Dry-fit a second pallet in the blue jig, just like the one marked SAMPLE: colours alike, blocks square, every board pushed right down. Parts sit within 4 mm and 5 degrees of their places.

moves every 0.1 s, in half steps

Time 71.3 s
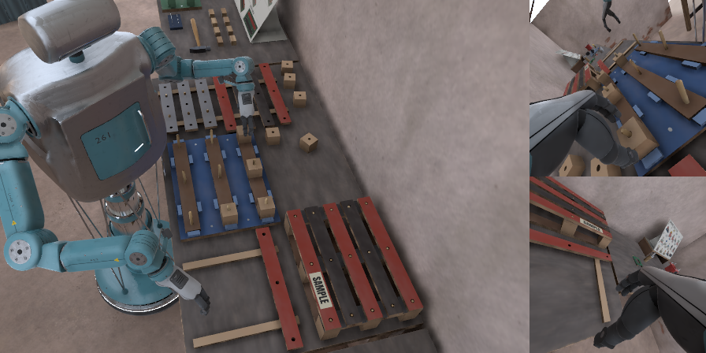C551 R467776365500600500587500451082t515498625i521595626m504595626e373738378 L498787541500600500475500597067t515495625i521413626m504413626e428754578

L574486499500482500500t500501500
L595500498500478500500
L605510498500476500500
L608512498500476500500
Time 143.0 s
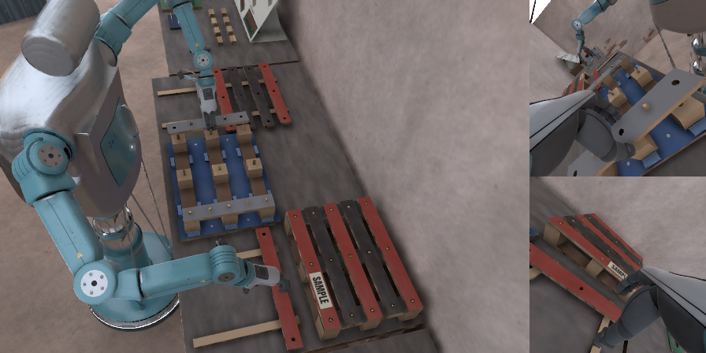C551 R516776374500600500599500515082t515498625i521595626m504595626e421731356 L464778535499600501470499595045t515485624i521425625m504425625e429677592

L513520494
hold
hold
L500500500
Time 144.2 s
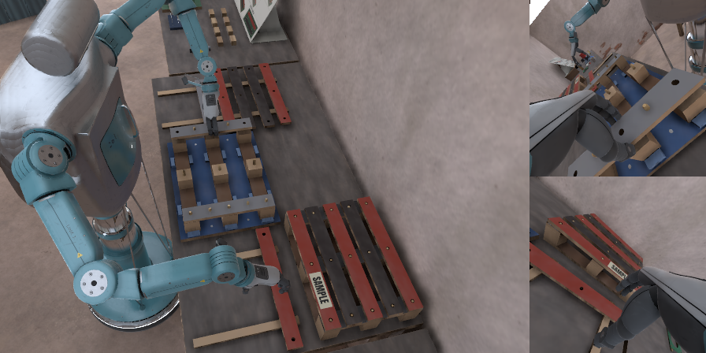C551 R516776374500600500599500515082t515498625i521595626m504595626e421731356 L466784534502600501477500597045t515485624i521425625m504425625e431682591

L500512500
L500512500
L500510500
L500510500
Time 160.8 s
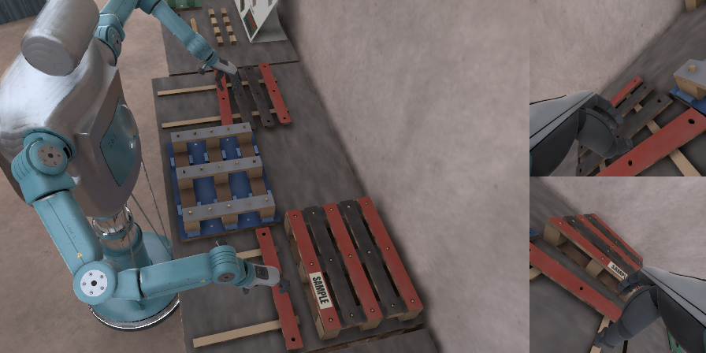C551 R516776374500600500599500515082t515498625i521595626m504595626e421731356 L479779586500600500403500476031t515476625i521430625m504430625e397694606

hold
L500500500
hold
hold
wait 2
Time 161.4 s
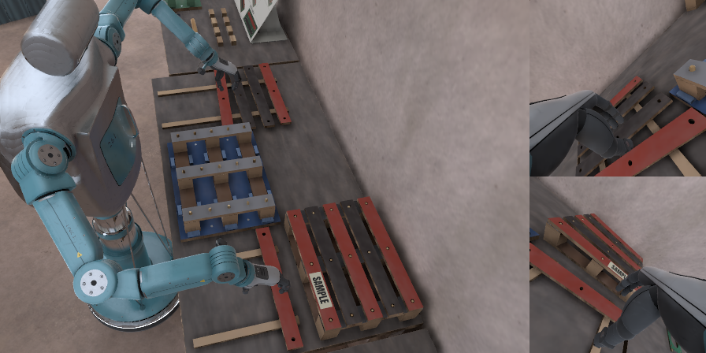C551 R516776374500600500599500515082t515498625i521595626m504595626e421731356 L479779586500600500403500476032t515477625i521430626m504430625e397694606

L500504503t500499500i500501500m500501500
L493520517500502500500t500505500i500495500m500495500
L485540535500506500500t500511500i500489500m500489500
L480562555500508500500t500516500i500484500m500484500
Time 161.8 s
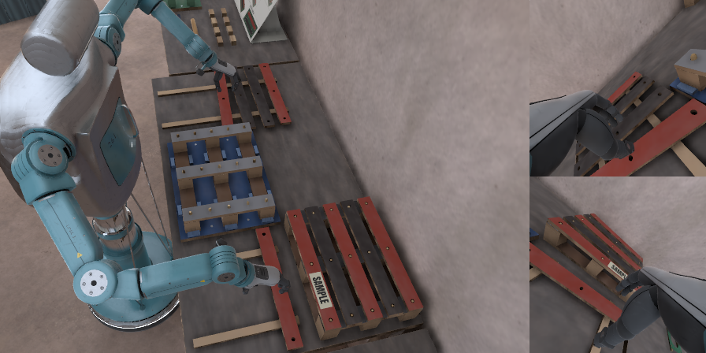C551 R516776374500600500599500515082t515498625i521595626m504595626e421731356 L477783589500600500403500478041t515481625i521425626m504425625e397694606

L478574565500508500500t500514500i500486500m500486500
L478570554500506500500
L485554535500506500500
L493530517
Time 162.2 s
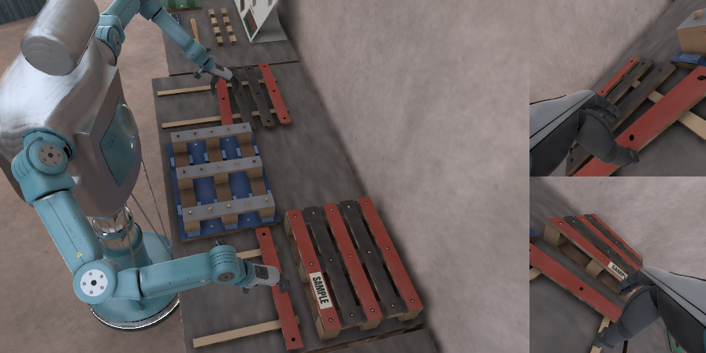C551 R516776374500600500599500515082t515498625i521595626m504595626e421731356 L473797600500600500402500483067t515494625i521412626m504412625e397699606

hold
hold
hold
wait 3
L501526499t500496500i500504500m500506500
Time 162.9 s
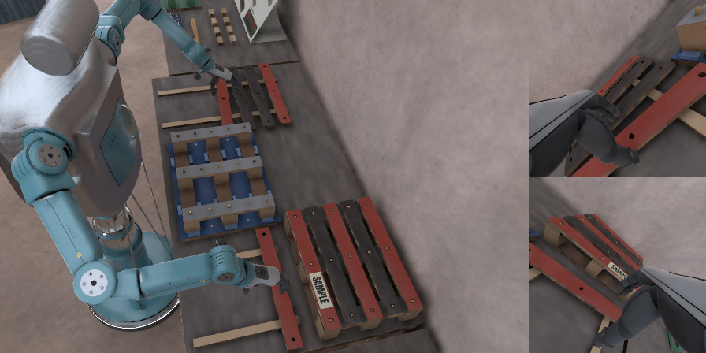C551 R516776374500600500599500515082t515498625i521595626m504595626e421731356 L473798601500600500401500483068t515495625i521411626m504411625e397700606

L501550499t500490500i500510500m500511500
L500546500t500489500i500510500m500512500
L501522501t500490500i500511500m500512500
L500508500t500491500m500505500
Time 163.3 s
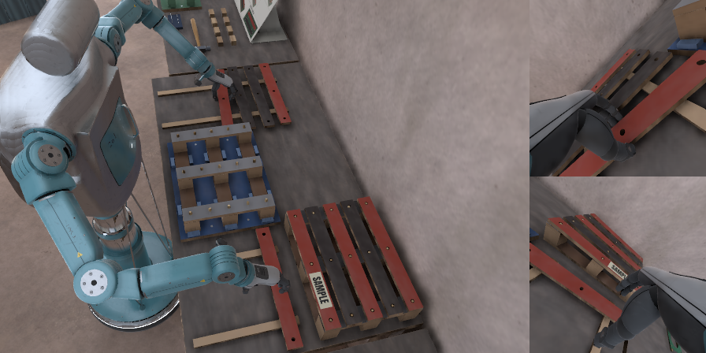C551 R516776374500600500599500515082t515498625i521595626m504595626e421731356 L473806601500600500401500483046t515484625i521422626m504424626e398708605

Lt500503500i500506500m500505500
Lt500498499i500503499m500503499
Lt501486497i500509498m500506498
Lt502474494i499514496m500507497
L500498500t502472493i499515496m500508497
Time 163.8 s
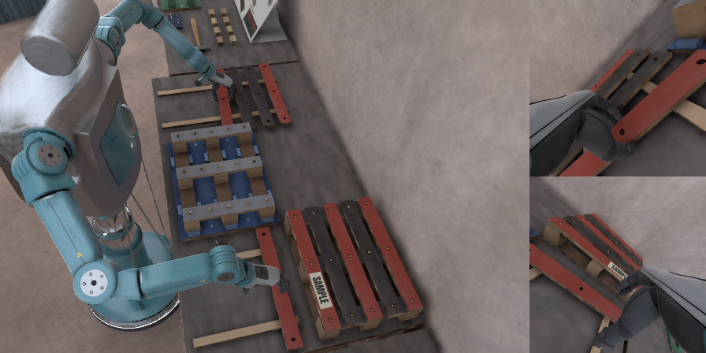C551 R516776374500600500599500515082t515498625i521595626m504595626e421731356 L473806601500600500401500483040t515483624i521428625m504428625e398708605

Lt502472493i499517496m500511497
L500496500503498500500
L500492500t502474494m501510498
L500472500500500500500t502475494i500515496
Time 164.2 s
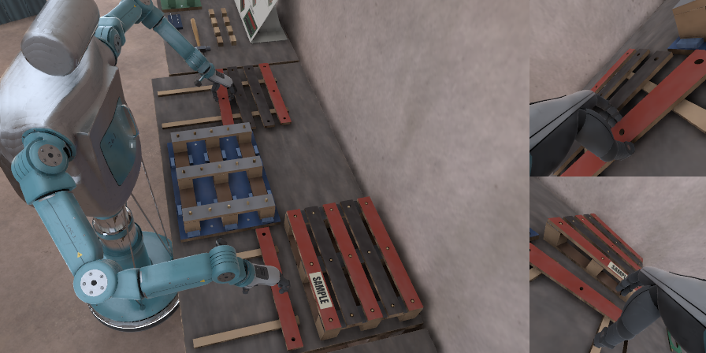C551 R516776374500600500599500515082t515498625i521595626m504595626e421731356 L473806600500600501402500482039t515482624i521428625m504428625e398707605

L501446499t501477495i500514497m501509498
L503418489t501479495i500513497m500508497
L508400476t501480496i500512498m500508498
L514398458t501481497i499511498
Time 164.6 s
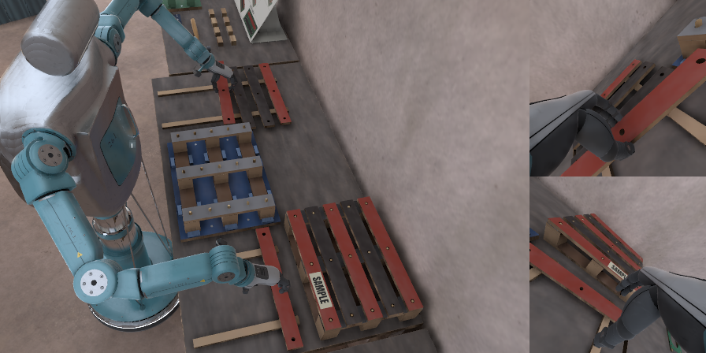C551 R516776374500600500599500515082t515498625i521595626m504595626e421731356 L474790598500600501402500482040t515482624i521428625m504428625e397694606

L520408442m500507498
L526436426500498500500t501482497
L531464414i500510498
L534484403500498500500t501483497
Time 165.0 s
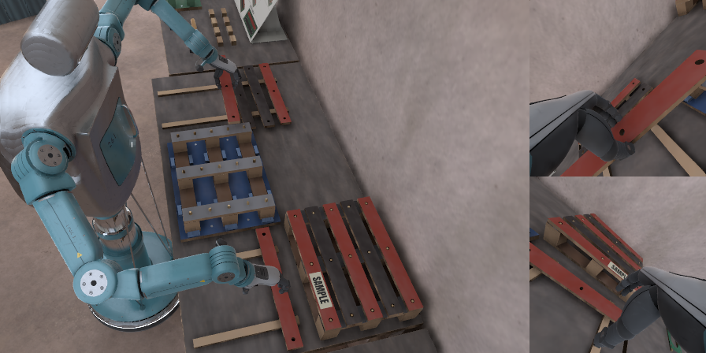C551 R516776374500600500599500515082t515498625i521595626m504595626e421731356 L479776583500600501402500481040t515483625i521428626m504428626e397692606

L539492396500498500500
L540496392500498500500
L539498390500498500500t501484497m501506498
L539498390500498500500
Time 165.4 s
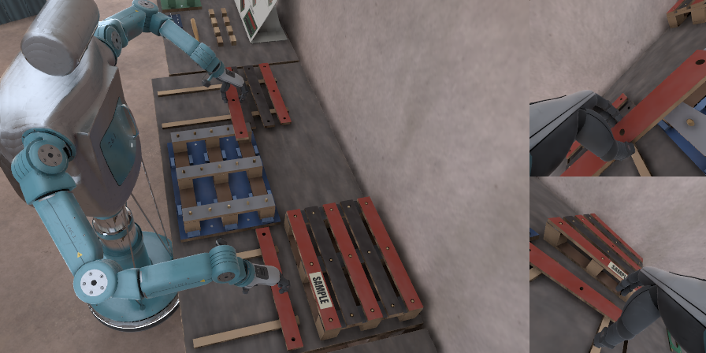C551 R516776374500600500599500515082t515498625i521595626m504595626e421731356 L487775561500600501402500480040t515483625i521428626m504428626e405719601

L539498390500496500500i500509498e575596436
L539498390t501483497
L538496389499498499500
L538498389t501482497i499510498m500507498
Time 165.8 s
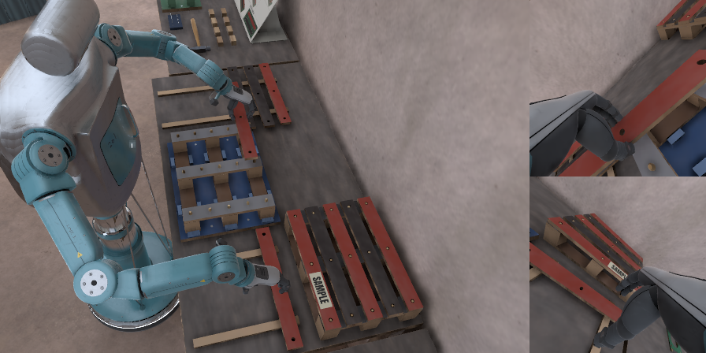C551 R516776374500600500599500515082t515498625i521595626m504595626e421731356 L495775538500600501402500478040t515483625i522428626m504428625e421737586

L539498390500498500500
L539500390500498500500
L537502392500498500500
L536510396500498500500e553512410
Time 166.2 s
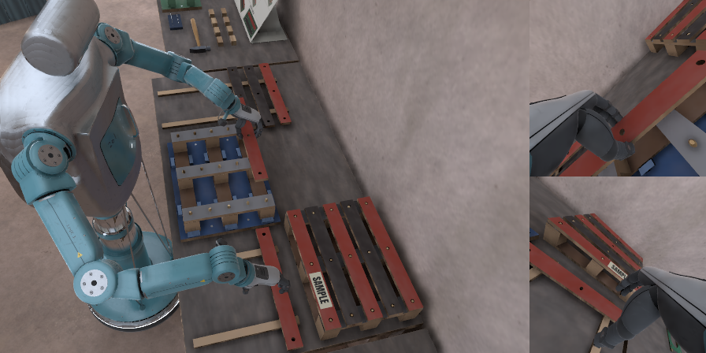C551 R516776374500600500599500515082t515498625i521595626m504595626e421731356 L503775515499600501403500476040t515483625i521428626m504428625e436744565

L532518407499498499500e542508417
L522528435e523508442
L511534464
L505524488
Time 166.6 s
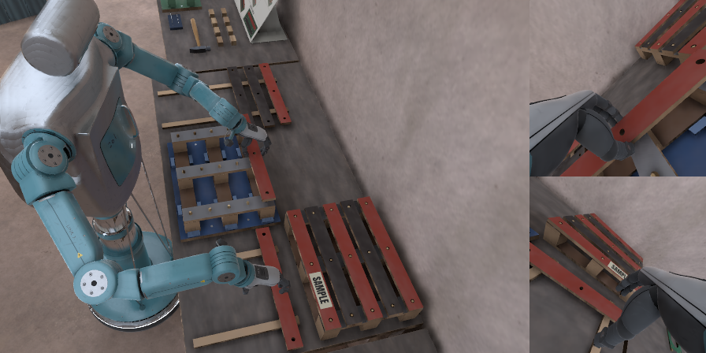C551 R516776374500600500599500515082t515498625i521595626m504595626e421731356 L508780500500600500403500475040t515483625i521428626m504428625e441746552

L502512496
hold
hold
hold
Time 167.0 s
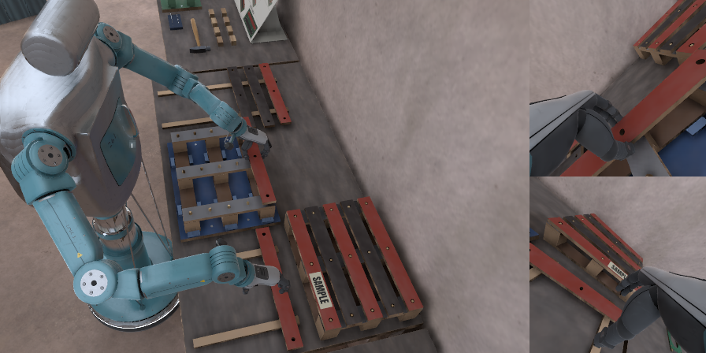C551 R516776374500600500599500515082t515498625i521595626m504595626e421731356 L508782499500600500403500475040t515483625i521428626m504428625e441747552

hold
L499500501
L497504503
L497508503500502500500
L499510501
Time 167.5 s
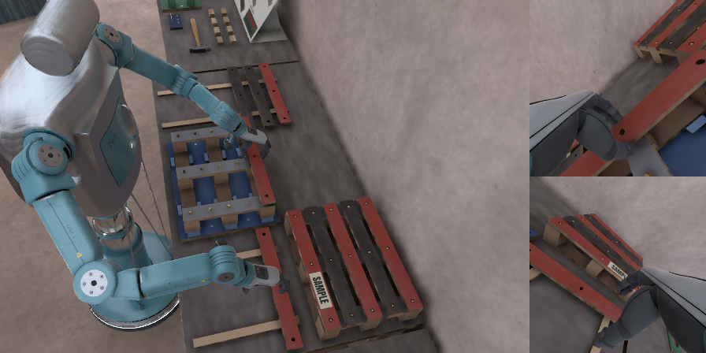C551 R516776374500600500599500515082t515498625i521595626m504595626e421731356 L508782500500600500403500476040t515483625i521428626m504428625e440747552

L500510500
L501510499
L501510499
L500512500
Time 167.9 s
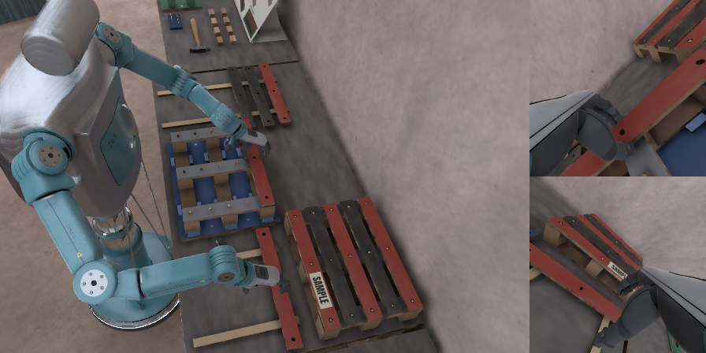C551 R516776374500600500599500515082t515498625i521595626m504595626e421731356 L508785500500600500403500476040t515483625i521428626m504428625e440748552

L499512501
L499508501
L500504500
hold
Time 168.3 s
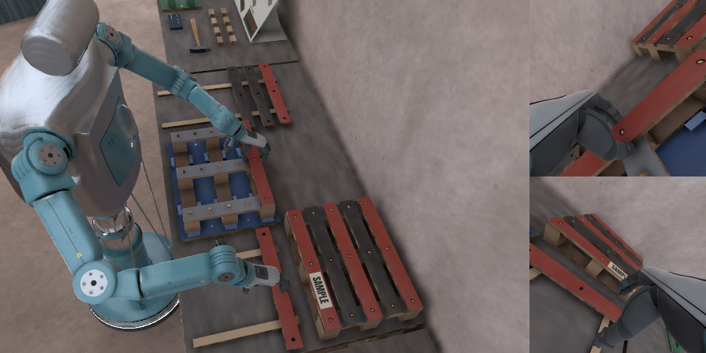C551 R516776374500600500599500515082t515498625i521595626m504595626e421731356 L508787500500600500403500476040t515483625i521428626m504428625e439748552

hold
Lt500491499i500505499m500504499
L500500500t500501500i500501500m500501500
Li500499500m500499500
L500496500t500501500i500498500m500498500
L500488500t500501500i500497500m500497500
L500478500t500502500i500497500m500497500
L500468508t500507500i500491500m500491500
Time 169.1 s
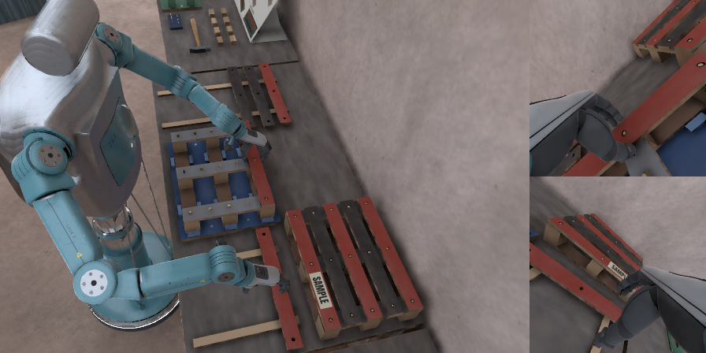C551 R516776374500600500599500515082t515498625i521595626m504595626e421731356 L508785500500600500403500476045t515485625i521425626m504425626e440748552

L500462521t500511500i500487500m500487500
L501466552t500508500
L502476584
L501490606500498500500e470478580
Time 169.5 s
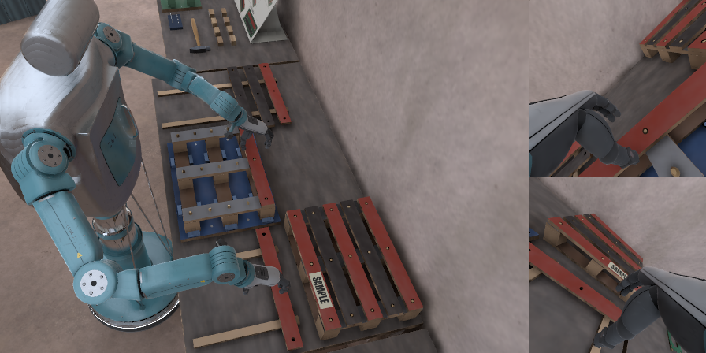C551 R516776374500600500599500515082t515498625i521595626m504595626e421731356 L508778510500600500403500476068t515495625i521412626m504412626e438745560

L500500615
L499504616
L500502615
L502504616
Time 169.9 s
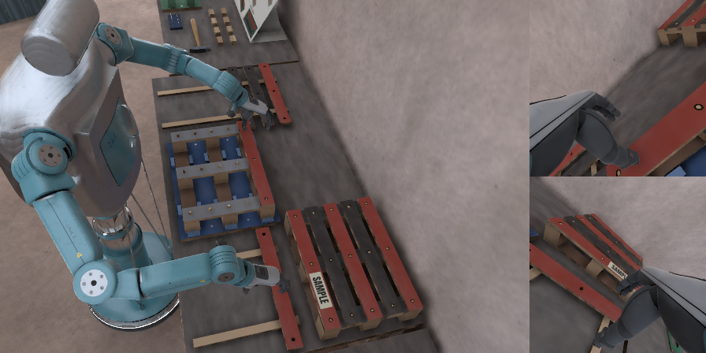C551 R516776374500600500599500515082t515498625i521595626m504595626e421731356 L508778534500600500403500476069t515495625i521412626m504412626e430740577

L503508618
L500510618
L500514615e460462549
L500518615500498500500e465464542
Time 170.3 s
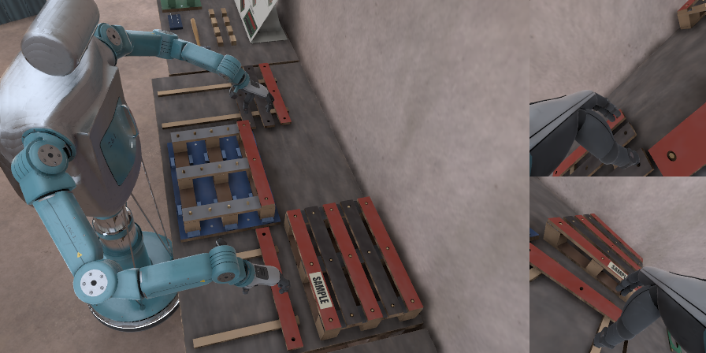C551 R516776374500600500599500515082t515498625i521595626m504595626e421731356 L509780559500600500403500476069t515495625i521412626m504412626e420733589

L500524615e470470532
L502528613e474476525
L501530612
L501534612
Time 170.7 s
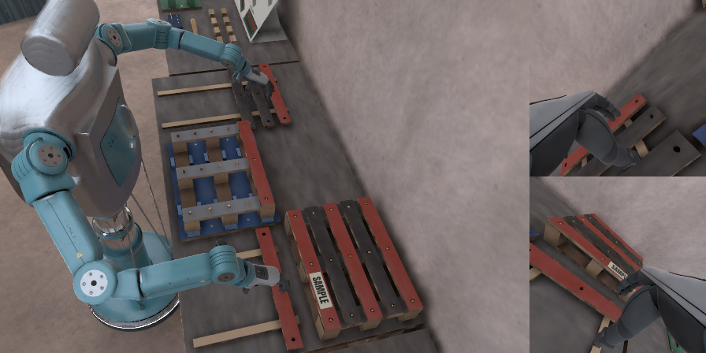C551 R516776374500600500599500515082t515498625i521595626m504595626e421731356 L509786583500600500403500475069t515495625i521412626m504412626e415727594

L501532612
L499536608
L501538601
L501540574503498500500
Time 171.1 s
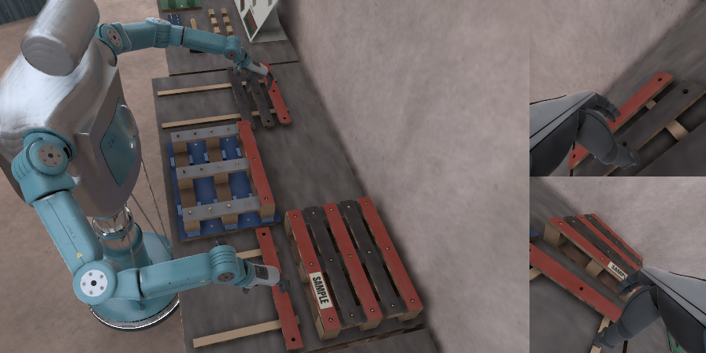C551 R516776374500600500599500515082t515498625i521595626m504595626e421731356 L509793605500600499403500475069t515495625i521412626m504412626e416727594

L500536545
L499524520
hold
L500500500500500500500
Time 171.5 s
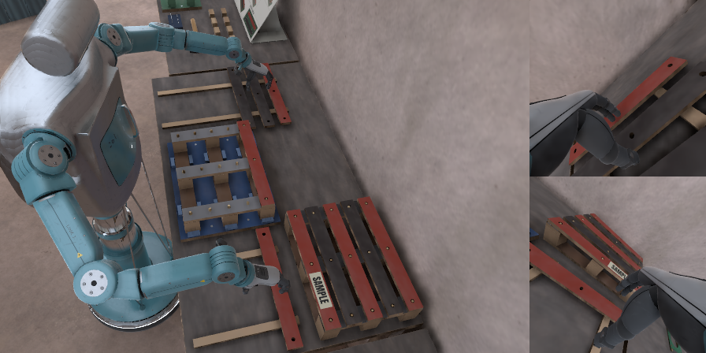C551 R516776374500600500599500515082t515498625i521595626m504595626e421731356 L510798612500600500403500474069t515495625i521412626m504412626e418729592

hold
hold
L501528499t500498500i500501500m500503500
L501552499t500493500i500507500m500508500
L501546499500502500500t500489500i500511500m500512500
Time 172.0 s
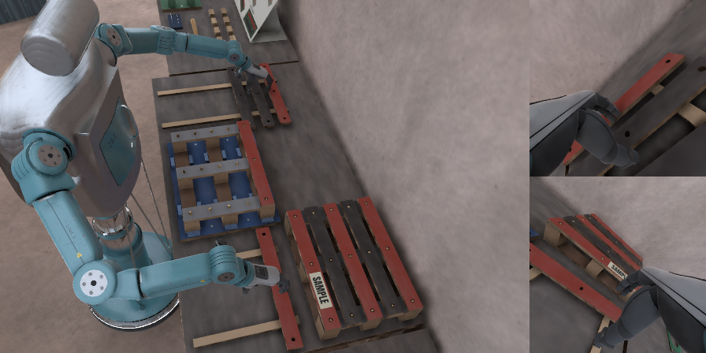C551 R516776374500600500599500515082t515498625i521595626m504595626e421731356 L510802611500600500403500474067t515494625i521412626m504413626e420732589

L501522501t500490500i500511500m500512500
L500508500t500490500i500511500m500511500
Lt500490500i500506500m500506500
Lt500501500m500501500
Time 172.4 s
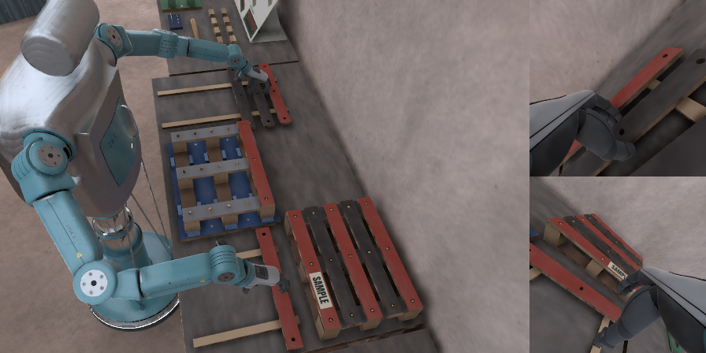C551 R516776374500600500599500515082t515498625i521595626m504595626e421731356 L510806611500600500403500475042t515483625i521426626m504426626e421733588

Lt501492498i500506498m500504498
Lt502482496i500512497m500508497
L500500500t502475494i499515496m500509497
L500494500t502475494
L500474497t502474494i499517496m500511497
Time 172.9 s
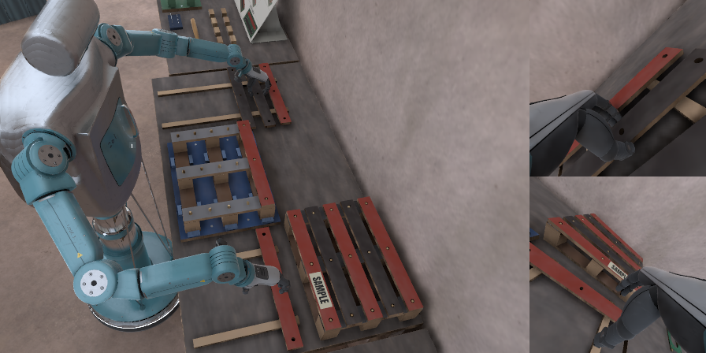C551 R516776374500600500599500515082t515498625i521595626m504595626e421731356 L510806611500600500403500475039t515482624i520428625m504428625e421733588

L499454490
L496436466t501475494i500516496
L491428436t501476495i500515497m501509498
L488430414t501478495i500514497
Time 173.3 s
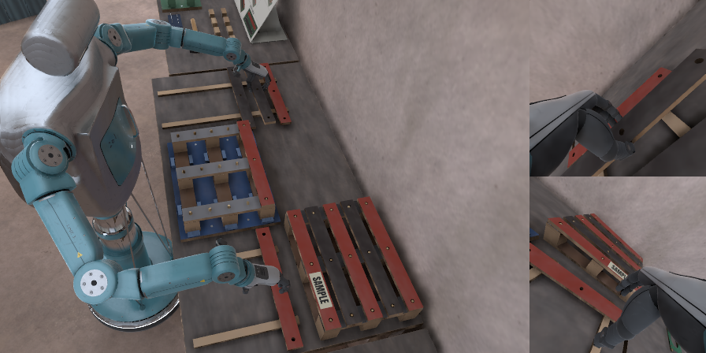C551 R516776374500600500599500515082t515498625i521595626m504595626e421731356 L509792602500600501403500475039t515482624i521428625m504428625e415728594

L487438404t501479496i500513497
L487446399t501480496i500512497m500508498
L485450396t501481496
L485458393t501482497i500511498e504498499
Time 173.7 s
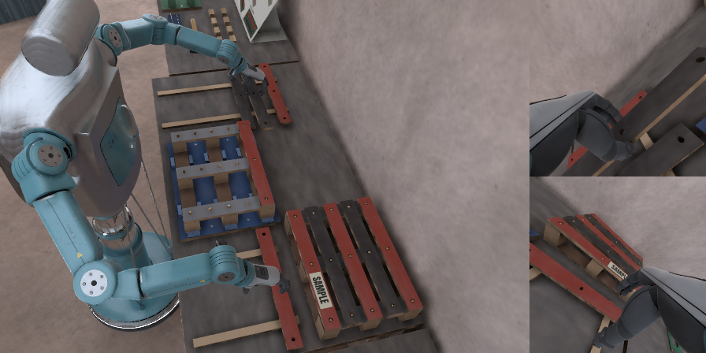C551 R516776374500600500599500515082t515498625i521595626m504595626e421731356 L505781581500600501403500475040t515483624i521428625m504428626e412725597

L485466390e513506491
L485476387t500483497i499510498m501507498
L485484387
L485492387
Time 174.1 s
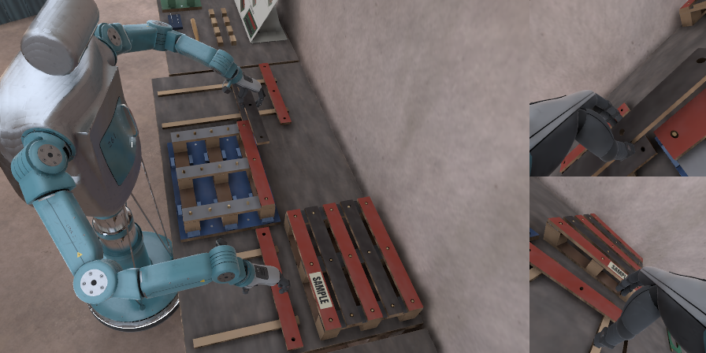C551 R516776374500600500599500515082t515498625i521595626m504595626e421731356 L502777560500600501403500475040t515483624i521428625m504428626e416729593

L484496386t501483497m500507498
L483496384
L484496386
L484496386e545538439
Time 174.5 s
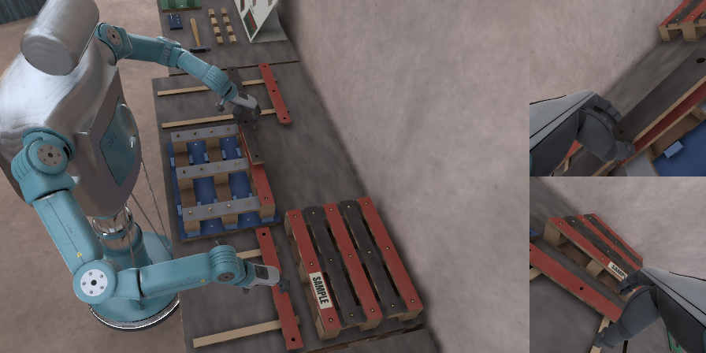C551 R516776374500600500599500515082t515498625i521595626m504595626e421731356 L499776536500600501403500475040t515483624i521428625m504428626e424738582

L484498386e546534432
L484498386e545534425
L485500387499502501500e543532419
L485504390e537528419
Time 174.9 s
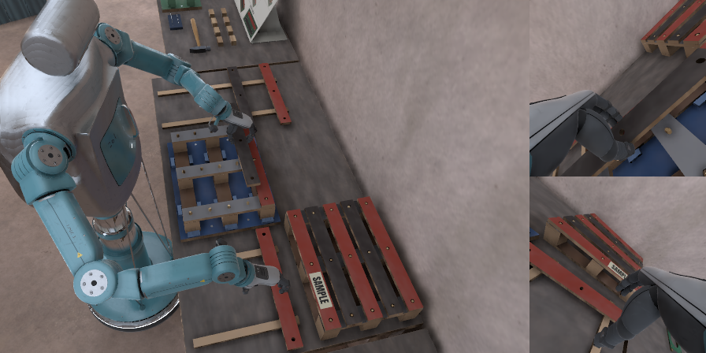C551 R516776374500600500599500515082t515498625i521595626m504595626e421731356 L495776509500600500403500475040t515483624i521428625m504428626e433746567

L486510400e527522422
L490520429e513518443
L494528460e502514469
L497522484
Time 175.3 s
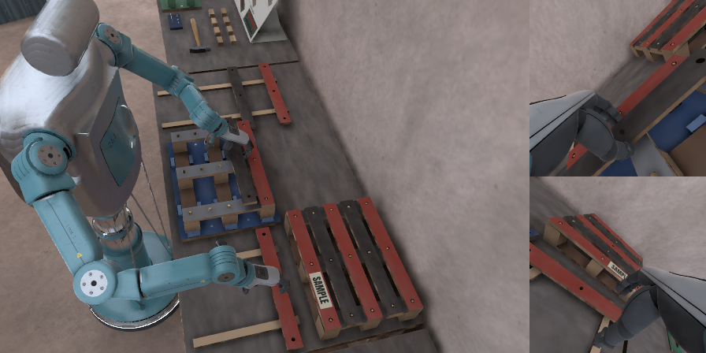C551 R516776374500600500599500515082t515498625i521595626m504595626e421731356 L493781496499600500403499475040t515483624i521428625m504428626e437750554

L499510496
hold
hold
hold
L501502501
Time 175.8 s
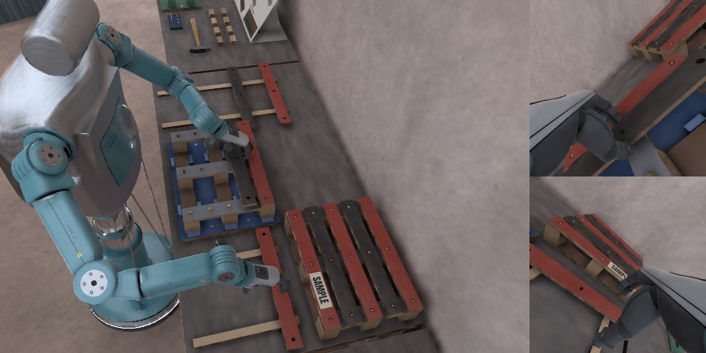C551 R516776374500600500599500515082t515498625i521595626m504595626e421731356 L493782496500600500403500476040t515483624i521428625m504428626e436750554

L501506501501502499500
L501510501
L500512500
L500512500
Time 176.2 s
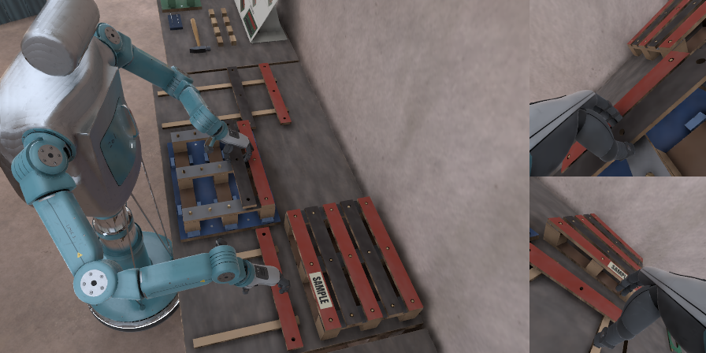C551 R516776374500600500599500515082t515498625i521595626m504595626e421731356 L493784496500600501403500476040t515483624i521428625m504428626e436750554

L499510499
L500510500501500499500
L500510500
L500510500
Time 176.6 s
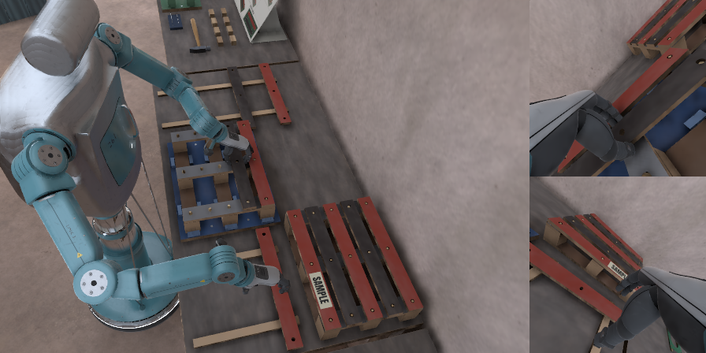C551 R516776374500600500599500515082t515498625i521595626m504595626e421731356 L493786496501600501403501476040t515483625i521428625m504428626e435751554

L500506500
hold
hold
R509514513500498500500t500502500i500498500m501497500 Lt500488499i500507499m500505499
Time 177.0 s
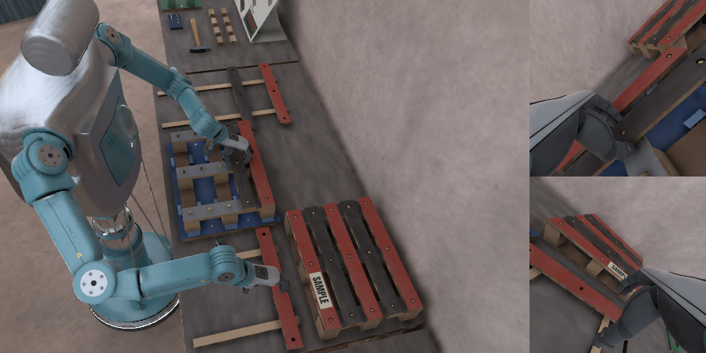C551 R516776374500600500599500515082t515498625i521595626m504595626e421731356 L493786496501600501403501476040t515483625i521428625m504428626e435751554

R519532531500496500500t500504500i500496500m501495500 Lt500497500i500502500m500501500
R533550549500492500500 L500500500t500501500i500499500m500499500
R539560559500492500500t500503500i500496500m500497500 L500496500t500501500i500498500m500498500
R540566563500490500500t500503500 L500488500t500501500i500498500m500498500
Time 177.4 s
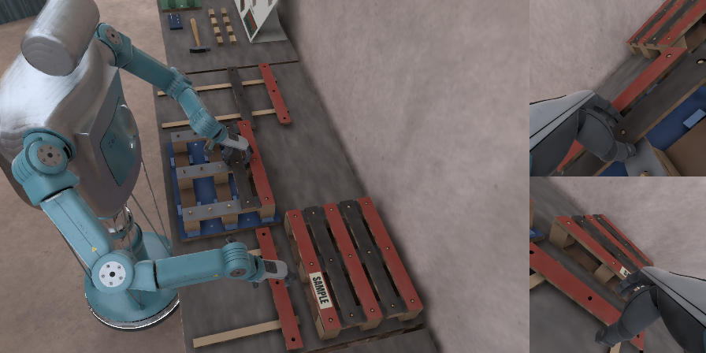C551 R523787385499600501598500520073t515502625i521590626m504590626e428735364 L493786496501600501403501476044t515486625i521426626m504427626e435751554

R538566560500490500500t501500500i501500500 L501478501t500502500i500498500m500497500
R529556544t500507500i500496500m500497499 L504470504t500505500i500493500m500492500
R517542528499498499500t500499500i500501500m500500499 L508466512t500509500i500488500m500488500
R506522510499498499500t500505500i500496500m500498500 L522468534t500509500i500487500m500488500
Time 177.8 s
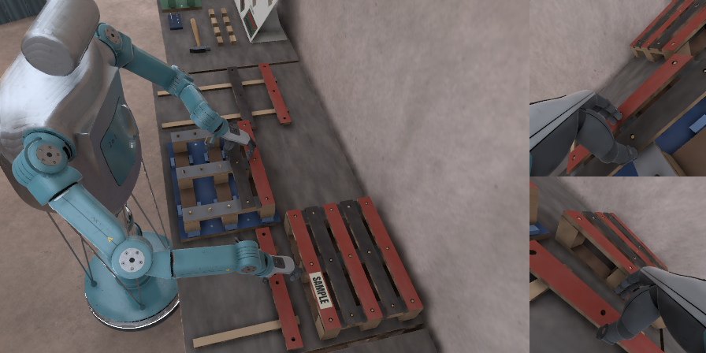C551 R528797392499600500597500524067t515506625i521588626m504588625e435738375 L494781497501600501403501476056t515490625i521420626m504419626e436750555

R503508503t500499500i500501500m500501501 L536474556t500505499
L548484575499500501500e500470551
Rm500501500 L553492584e497468554
L556496587
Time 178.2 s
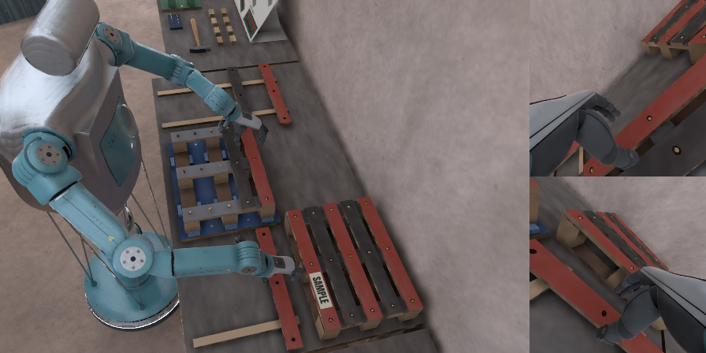C551 R528798393500600500597500525068t515505625i521589626m504589625e435738376 L504777514500600501403500476069t515495624i521411626m504412626e437744564

L556498587
L556498587
L556498587
L555498585
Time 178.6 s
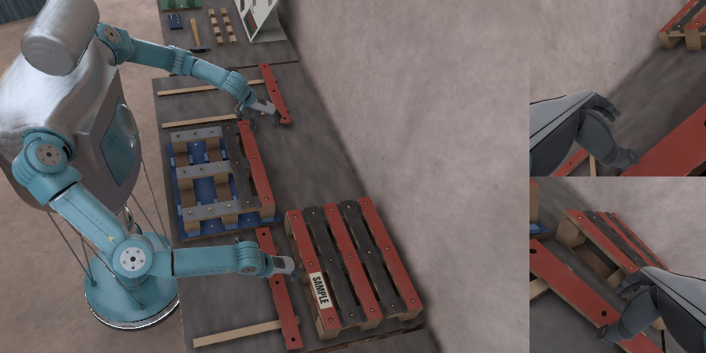C551 R528798393500600500597500525069t515505625i521589626m504589625e435738376 L516776532500600500403500477069t515495624i521411626m504412626e436739571

L551498578
L539498562
L527498543
L514500522
